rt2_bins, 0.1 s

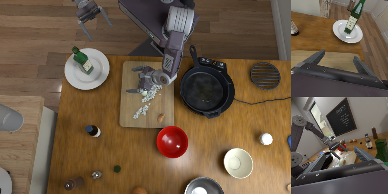R 376 -45 281, 20 98 -7, 95 -21 -21, 110. L 408 215 136, 35 -59 -73, -83 -56 6, 110. Camera 635 552 1224, -19 -19 -96, -73 69 1

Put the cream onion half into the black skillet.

0 128 128 128 128 128 128 0 118 140 125 136 131 136 0
